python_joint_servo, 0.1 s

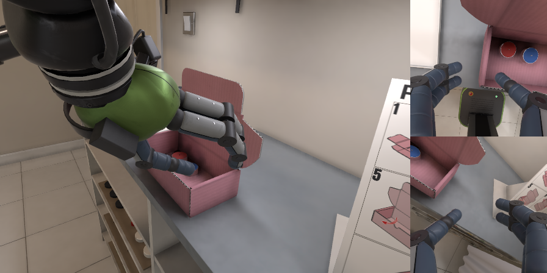R joints 5 -24 137 26 -96 37, 427 -200 173, 75 -5 -66, 44 -71 55, 50, tips 0 -34 145, 12 33 147, -12 33 146. L joints -5 -6 115 38 -86 95, 488 123 105, 32 1 -95, 4 -100 1, 49, tips 0 33 145, 12 -32 147, -12 -33 146. Torso joints 747. Base. Camera 277 -385 313, 56 71 -42, 80 -60 5
right.servo_j([0.081, -0.421, 2.393, 0.454, -1.673, 0.651])
right.gripper.move(0.050)
right.move_thumb(0.000, -0.034, 0.145)
right.move_index(0.012, 0.033, 0.147)
right.move_middle(-0.012, 0.033, 0.146)
left.servo_j([-0.084, -0.105, 2.003, 0.663, -1.498, 1.664])
left.gripper.move(0.049)
left.move_thumb(0.000, 0.033, 0.145)
left.move_index(0.012, -0.032, 0.147)
left.move_middle(-0.012, -0.033, 0.146)
torso.move(0.747)
base.move(0.000, 0.000, 0.000)

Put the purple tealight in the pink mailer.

right.servo_j([0.080, -0.420, 2.393, 0.452, -1.673, 0.652])
left.servo_j([0.130, -0.070, 1.968, 0.720, -1.641, 1.563])
